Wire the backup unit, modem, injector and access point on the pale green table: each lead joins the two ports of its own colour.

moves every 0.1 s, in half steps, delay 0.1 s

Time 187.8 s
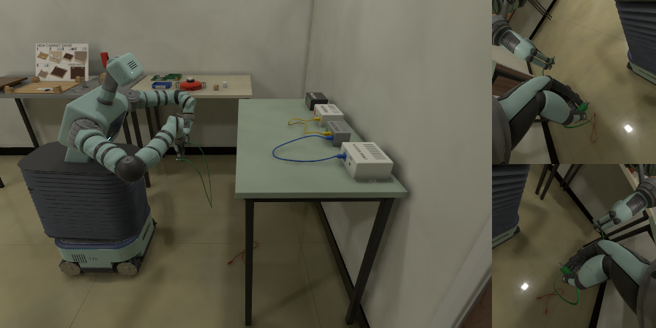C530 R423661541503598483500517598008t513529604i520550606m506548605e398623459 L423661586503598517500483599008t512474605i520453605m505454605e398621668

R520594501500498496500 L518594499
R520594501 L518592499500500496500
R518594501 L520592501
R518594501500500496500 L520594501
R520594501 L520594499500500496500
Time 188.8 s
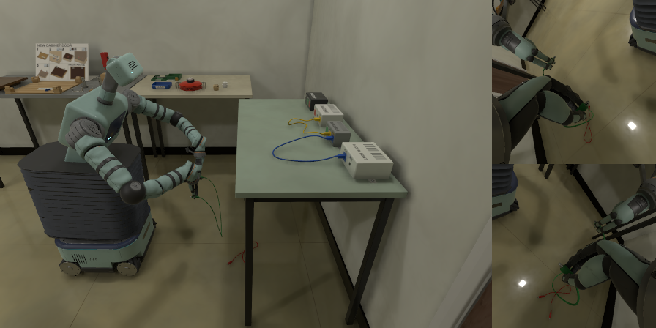C530 R435716541506598483500518598008t513529604i520550606m506548605e391655469 L435716586506598517500483598008t512474605i520453605m505454605e392653659

R520586501500500496500 L520586499
R518576501 L518574499500500496500
R512554501500502496500 L514552499
R508530502 L508530500
R504510500500500498500 L502512500
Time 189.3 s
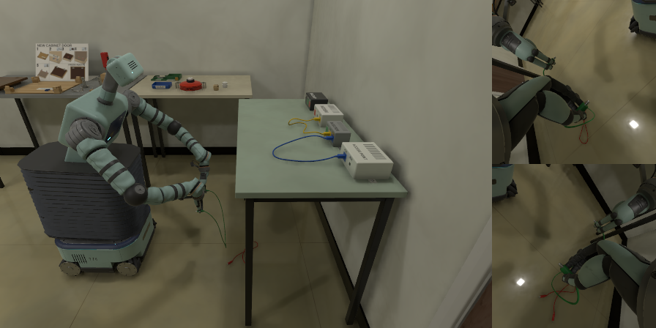C530 R439737542508598483501517598008t513529604i520550606m506548605e388665479 L440737586508598517500483599008t513473605i520453605m505454605e389663649

R500500500
hold
hold
Rt500511496
hold
L500494498
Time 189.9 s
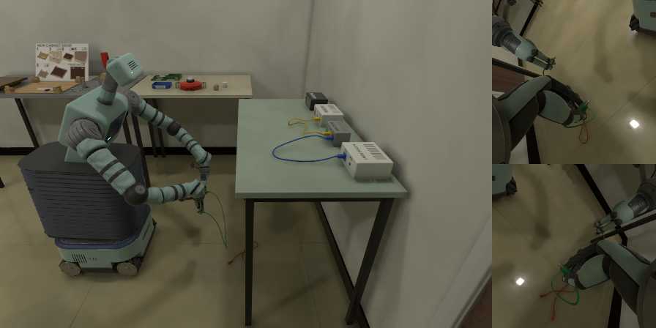C530 R440738542509598483500517598008t513529604i520550606m506548605e388665480 L440738586509598517500483598008t513473605i520453605m505454605e389664648

R500494500
hold
hold
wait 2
R496500498 L498500496
R494508494498500502500 L495504490502500502500
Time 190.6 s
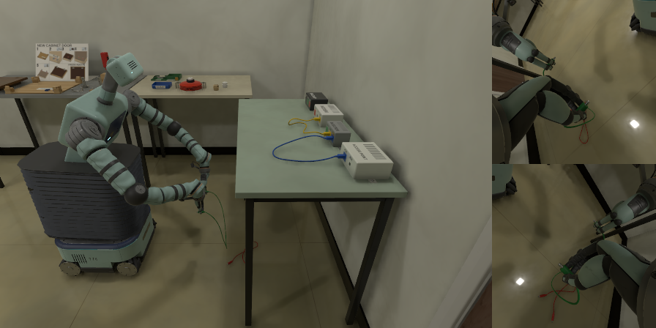C530 R440738542509598483500517598008t512529604i520549606m506548605e388665480 L440738586509598517500483599008t513473605i520453605m505454605e389664648

R489518489498500506500 L491512480502500504500
R487524485496502508500 L488520473502498506500
R485526483496502508500 L486524465504498508500
R485526483496500506500 L486524465504498508500
R481522489496500504500 L486522471502498506500
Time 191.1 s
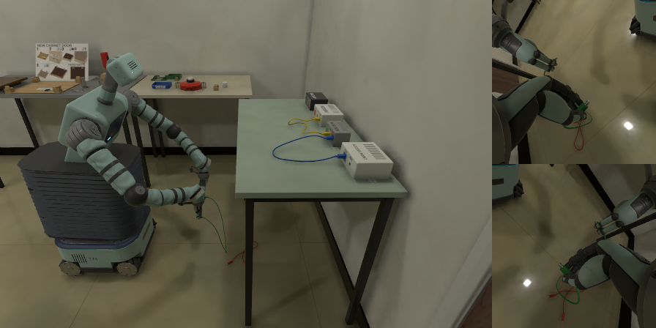C530 R437745538502598480500520598008t512529604i520549606m506548605e387667481 L437744579503598520500480598008t513473605i520453605m505454605e390666640

R478516495498500504500 L485518477502498504500
R474516497498502504500 L479514485502500504500
R466518500498502504500 L474514495
R460520502496500504500 L464518498502500502500
R458520502496500504500 L458520496502498504500
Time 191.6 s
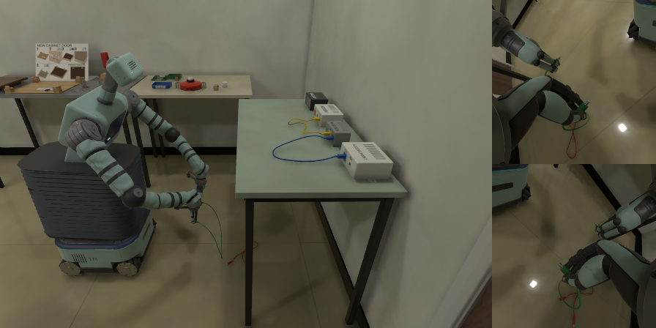C530 R430751537498598478500522598008t512529604i520549606m506548605e384669481 L432750575499598522500478598008t513473605i520453605m505454605e389669634

R458520502498502504500 L456522496502498506500
R458522502498502504500 L456522498
R456522502498500504500 L454524499502498504500
R456522502498500504500 L454522499502498506500
R458522502496500504500 L456522498502500504500
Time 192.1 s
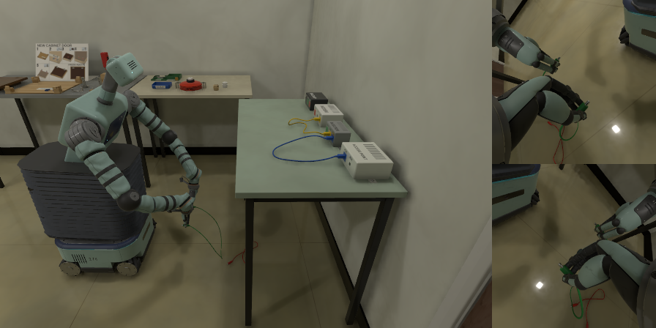C530 R418758537494597476500524597008t512529604i520549606m506548605e379673481 L420757574494597524500476597008t513473605i520453605m505454605e384673635

R462520502496502504500 L458522496502500504500
R464522500498502504500 L460522498502498504500
R464524500500500504500 L464522498502498504500
R464524502500500504500 L464526498502500506500
R464526500500502504500 L462528500502500506500
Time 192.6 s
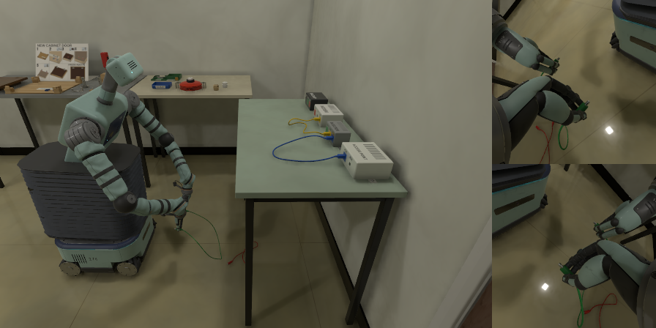C530 R408765538490596474499526597008t512529604i520549606m506548605e374676481 L409764573490596526500474596008t513473605i520453605m505454605e379676634

R464528498500502504500 L462528500502498504500
R462530500500502506500 L462530500502498504500e487514487
R462530500498502506500 L462532500502498506500e489514485
R464528500498502504500 L460532500502498506500
R462528500500502504500 L462530500502498506500
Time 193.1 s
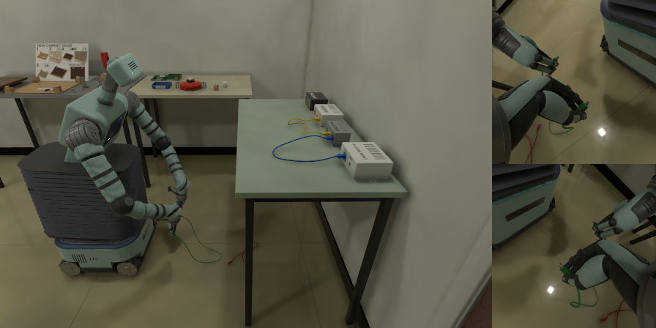C530 R397775537484595474500526596008t512529604i520549606m506548605e370680484 L398774573484595528500471596008t513473605i520453605m505454605e375680631

R462528500500500504500 L462528500502498506500
R466526500500500504500 L464526498502498504500
R470522500500502504500 L468524500502500504500
R480516499 L476518501502500502500
R486508501500500502500 L486508499
